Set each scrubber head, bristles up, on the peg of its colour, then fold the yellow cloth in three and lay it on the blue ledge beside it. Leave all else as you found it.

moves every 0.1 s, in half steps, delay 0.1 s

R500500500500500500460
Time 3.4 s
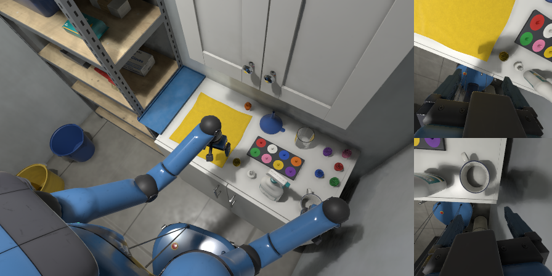C564 R568768284500600500594500465094e500735250 L475766358500600500594500465094e415723308

R508502498505504496460 L494500502
R517506494512510492460 L485498507
R527512491518514490500 L475498512
R535514491523516488465 L463498516
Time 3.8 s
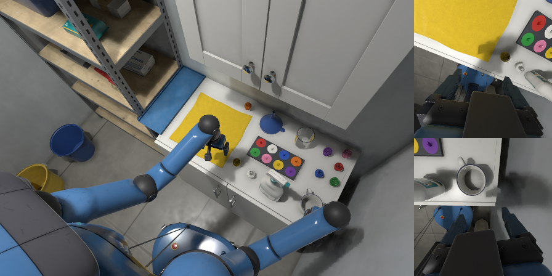C564 R572770283505600508591499459069e499736247 L473765360500600500594500465094e414724308

R535514491527518487500 L460498519
R533512491529518484500 L462500519
R529510493525514486500 L469500514
R522508495520510491500 L478498511
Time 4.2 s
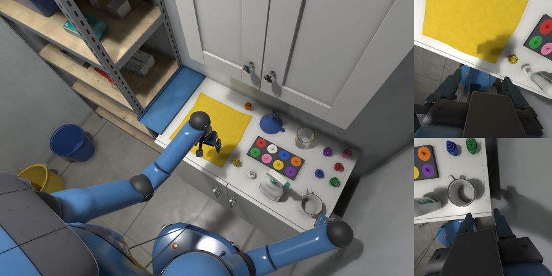C564 R579773281517595526585499448048e495737243 L464765364500600500594500465094e409725309

R514504498513506494500 L489500506
L496500501
hold
R500498500500500500500
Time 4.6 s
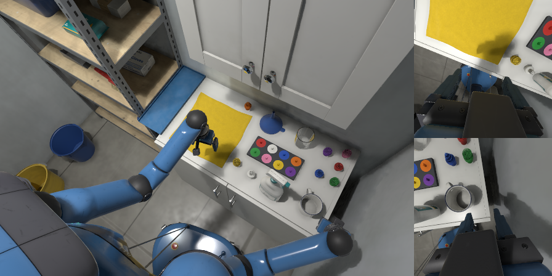C564 R581773281521593531584500445048e493737242 L463765364500600500594500465094e409726309

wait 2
B501499502
B505493511
B512484528
B519474545
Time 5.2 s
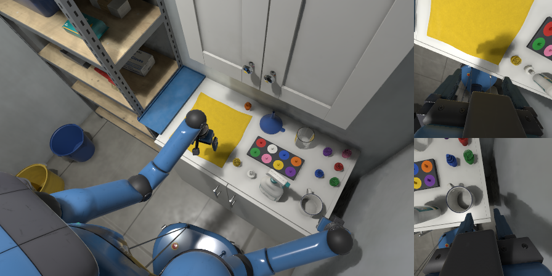C564 R581773285520593532585500448048e497737246 L461765366500600500595500468094e410726309

B525468555
R508508506 B527465559
B526467557
B521473548
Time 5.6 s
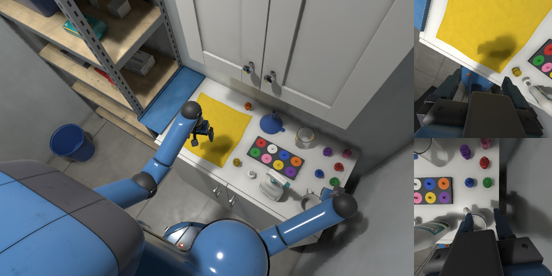C564 R589774318514593534593500463048e512737266 L457765378500600500599500484094e415726313

B514482533
B506492515
hold
hold
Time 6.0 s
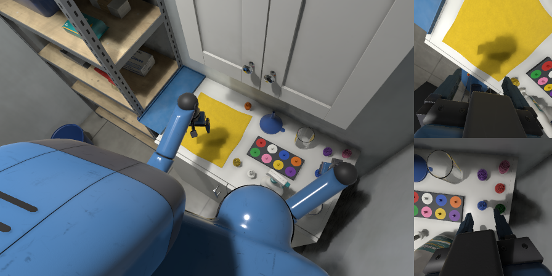C564 R590774335511593535596500470048e516737273 L454766383500600500600500492094e416726314

hold
hold
hold
hold
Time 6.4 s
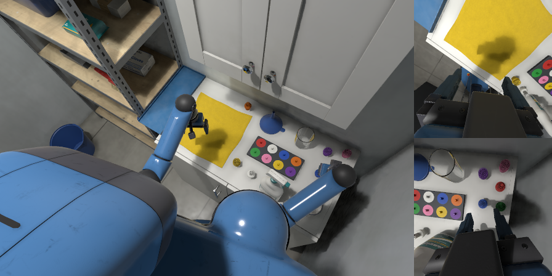C564 R589773334511593536595500470048e516737273 L453765382500600500600500492094e416726314

hold
hold
hold
R518516509495506504500
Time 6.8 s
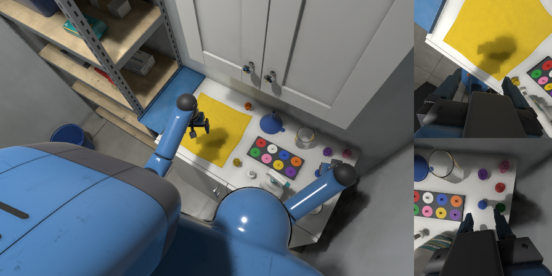C564 R589773334511593535595500470048e516737273 L453765383500600500600500492094e416726314

R538534521487514506500
R554548531483518507500
R564556536485522507500
R567556537487524504500
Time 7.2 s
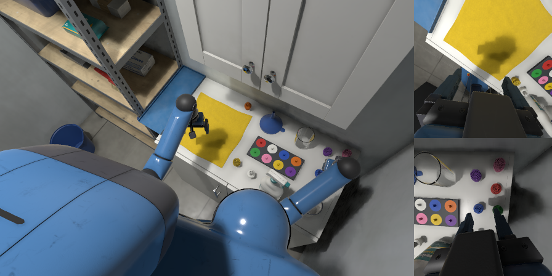C564 R598782339510596526592501460048e528733282 L453765382500600500600500492094e416726314

R562552537490524503500
R550540530496518501500
R536528520497514499500
R520516510
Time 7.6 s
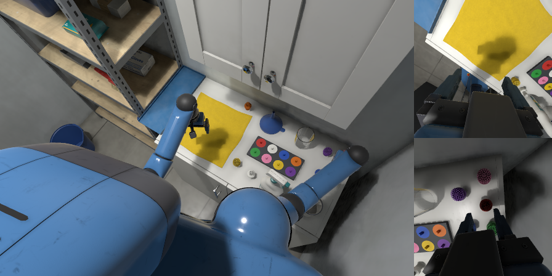C564 R611793346511598518584501446048e540726291 L453765383500600500600500492094e416726314

hold
hold
hold
R500524500
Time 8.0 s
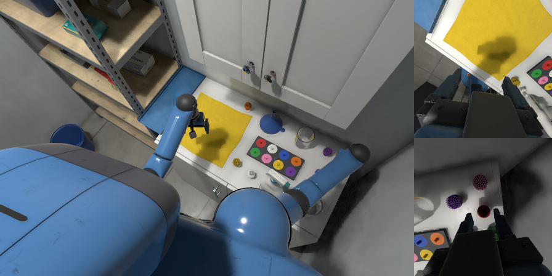C564 R612794347512598517583500445048e541725292 L453765382500600500600500492094e416726314

R502548499
R502554499
R500548500
R500528500
